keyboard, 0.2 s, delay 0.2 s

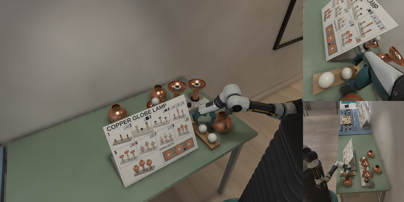R 244 758 720, 0 100 0, -98 0 21, 58, tips 15 10 124, 23 83 126, 6 83 125, -10 40 66, -21 39 59. Base. Camera 857, -3 64 77, 100 5 0

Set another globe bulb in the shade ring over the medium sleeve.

> a1 f13
